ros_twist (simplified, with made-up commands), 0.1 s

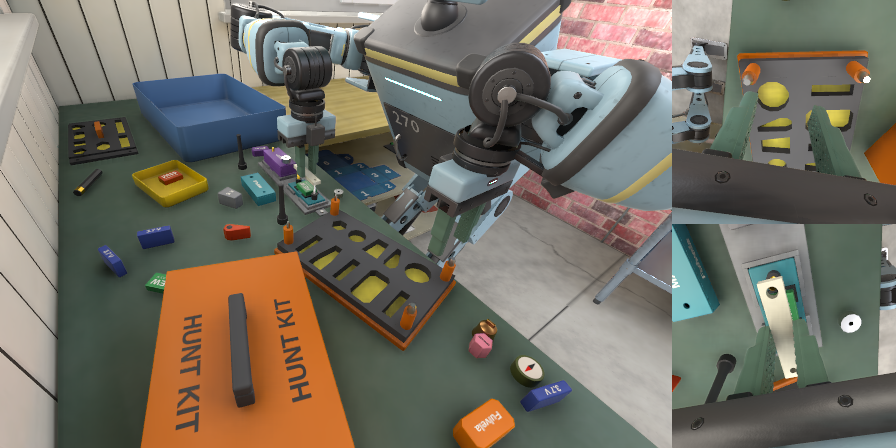R 412 -45 74, -1 0 -100, -100 0 1, 17. L 385 320 136, -1 1 -100, 100 0 -1, 45. Base. Camera 725 497 419, -47 -63 -62, -83 56 7

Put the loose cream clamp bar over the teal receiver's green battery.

right_twist: {linear: {x: 0.000, y: 0.000, z: -0.020}, angular: {x: 0.00, y: 0.00, z: 0.00}}
right_gripper: {position: 0.000}
left_twist: {linear: {x: 0.000, y: 0.000, z: 0.000}, angular: {x: 0.00, y: 0.00, z: 0.00}}
left_gripper: {position: 0.045}
cmd_vel: {linear: {x: 0.000, y: 0.000}, angular: {z: 0.00}}
